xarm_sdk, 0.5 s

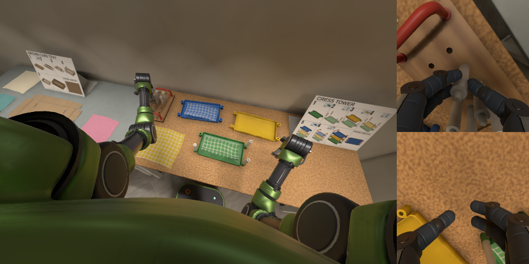R 437 -370 123, 1 0 -100, -82 57 0, 20, tips 0 -19 145, 12 18 146, -12 18 146. L 656 490 90, -6 -5 -100, 72 69 -8, 8, tips 0 13 144, 12 -10 146, -12 -15 146. Base. Camera 96 15 845, 45 10 -89, 22 -97 0
right.set_servo_cartesian([437.4, -370.4, 122.9, -179.8, 0.3, -125.0])
right.set_gripper_position(134)
right.move_thumb(0.0, -18.9, 145.3)
right.move_index(11.5, 18.2, 146.5)
right.move_middle(-11.5, 17.8, 146.3)
left.set_servo_cartesian([656.2, 489.9, 90.1, -175.6, -0.1, 134.0])
left.set_gripper_position(53)
left.move_thumb(0.0, 12.8, 144.2)
left.move_index(11.5, -9.6, 146.1)
left.move_middle(-11.5, -14.6, 146.2)
base.move(0.0, 0.0, 0.0)

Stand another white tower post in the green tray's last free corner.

right.set_servo_cartesian([437.5, -370.5, 122.7, -179.8, 0.3, -125.0])
right.move_thumb(0.0, -19.0, 145.3)
right.move_index(11.5, 17.8, 146.4)
right.move_middle(-11.5, 17.9, 146.2)
left.set_servo_cartesian([656.5, 489.7, 98.2, -175.6, -0.1, 134.0])
left.set_gripper_position(0)
left.move_thumb(0.0, -8.0, 133.7)
left.move_index(11.5, 6.6, 138.4)
left.move_middle(-11.5, 4.3, 138.3)
base.move(0.0, 0.2, 0.0)
